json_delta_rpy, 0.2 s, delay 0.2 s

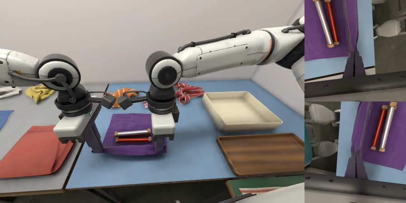R 313 -88 72, -12 2 -99, 97 -20 -12, 2. L 360 108 69, -12 3 -99, -97 20 13, 2. Base. Head -15 42. Camera 151 -22 428, 72 -19 -67, -26 -97 0

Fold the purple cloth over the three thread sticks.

{"right": {"position": {"x": 16.3, "y": -3.9, "z": 5.6}, "rotation": {"roll": 0.7, "pitch": 1.7, "yaw": 0.0}}, "left": {"position": {"x": 15.6, "y": -3.5, "z": 5.7}, "rotation": {"roll": 0.1, "pitch": 2.4, "yaw": 0.0}, "grip": 0.03}}
